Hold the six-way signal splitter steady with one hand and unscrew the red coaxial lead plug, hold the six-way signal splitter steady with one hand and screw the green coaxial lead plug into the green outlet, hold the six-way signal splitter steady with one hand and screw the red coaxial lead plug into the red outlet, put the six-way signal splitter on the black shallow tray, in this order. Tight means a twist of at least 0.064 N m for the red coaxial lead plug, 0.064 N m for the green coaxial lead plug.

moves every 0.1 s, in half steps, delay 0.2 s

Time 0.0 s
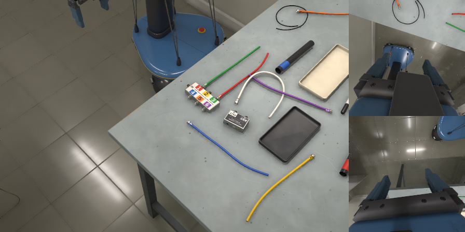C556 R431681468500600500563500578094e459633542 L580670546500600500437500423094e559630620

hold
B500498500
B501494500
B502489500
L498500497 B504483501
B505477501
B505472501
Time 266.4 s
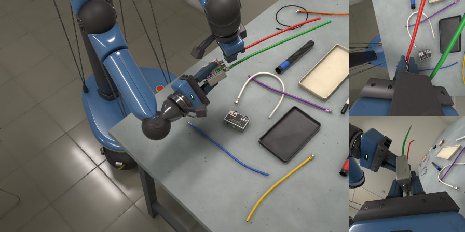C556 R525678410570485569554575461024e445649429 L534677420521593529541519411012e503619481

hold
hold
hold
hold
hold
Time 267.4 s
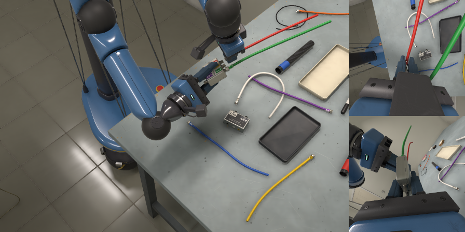C556 R525678410570485569554575461024e445649429 L534678420521593530541519411012e503619480

hold
hold
hold
hold
hold
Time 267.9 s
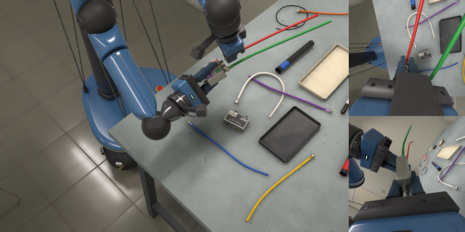C556 R525678410570485569554575461024e445649429 L534677420521593530541519411012e502619480

hold
hold
L499500498
L498500497497500499500
L496500498
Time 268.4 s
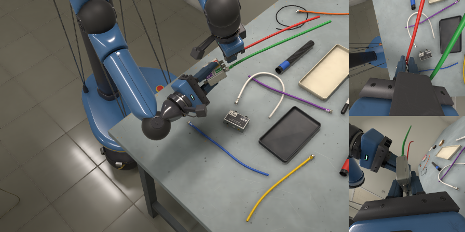C556 R525678410570485569554575461024e445649429 L534677420521593530541519411012e502619480

L496500501
L494502499
L494502499
L494502499
L493502497
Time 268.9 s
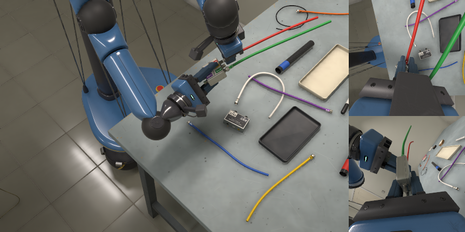C556 R525678410570485569554575461024e445649429 L533678420522593529542518411012e502619480

hold
hold
L498500501
hold
hold
L498500501489506495500
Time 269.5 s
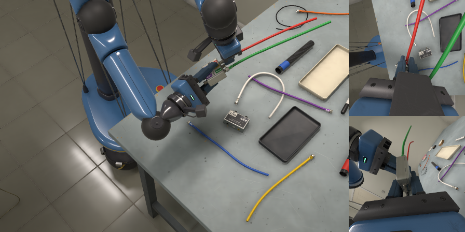C556 R525678410570485569554575461024e445649429 L532678419522593529542518411012e502619480

L498500501478512493500
L498500504472514490500
L499500503465518487500
L499500503460522486500
L500502500453526483500
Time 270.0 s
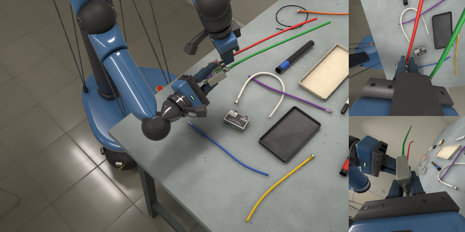C556 R525678410570486570554575461024e445649429 L532678419528595514535503407012e499632489

L502502499445530479500
L502500499440532477500
L500500500437532477500
L500500500437532477500
L500498500439532476500
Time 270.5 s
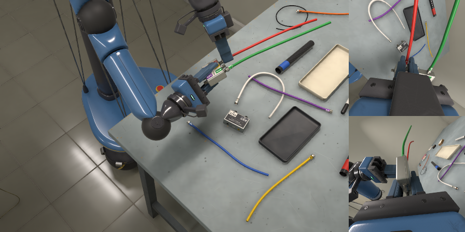C556 R525678410570486570554575461024e445649429 L533678419541582460508453412012e492655517

L499498498445530479500
L499496498455524482500
R500498500 L502496499468516488500
L506496501484508494500
L507494503
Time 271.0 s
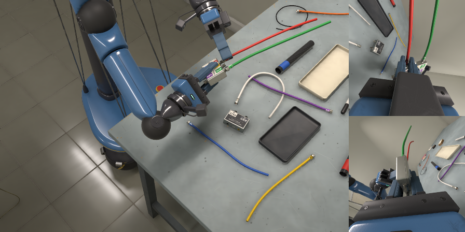C556 R525678410570486570554575461024e445649429 L533678418535538414474416452012e488664544

hold
hold
hold
hold
hold
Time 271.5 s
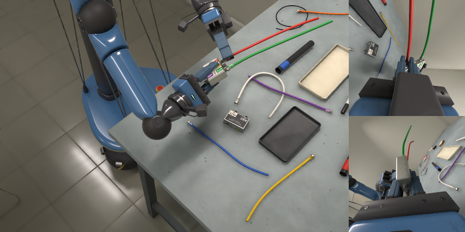C556 R526677410571485569554575461024e445649429 L533677418532532411470414459012e488664546

hold
hold
L504498502500498500510
hold
hold
